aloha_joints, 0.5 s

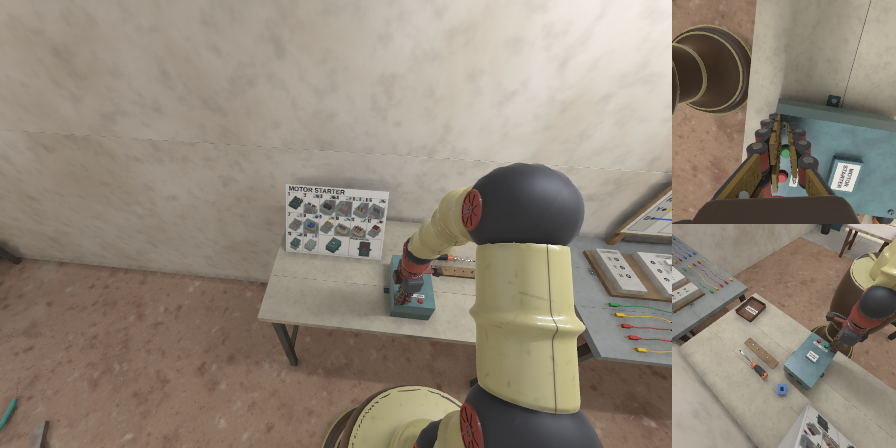R joints 9 7 40 108 0 25 -100, 457 -63 123, -1 0 -100, 100 3 -1, 7. Torso joints 262. Base. Camera 56 186 972, 66 -4 -75, -6 -100 0
[0.149, 0.118, 0.695, 1.891, 0.003, 0.443, -1.749, 0.06, 0.262, 0.000, 0.000, 0.000]

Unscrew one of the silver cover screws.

[0.150, 0.117, 0.695, 1.892, 0.002, 0.443, -1.627, 0.17, 0.262, 0.000, 0.000, 0.000]
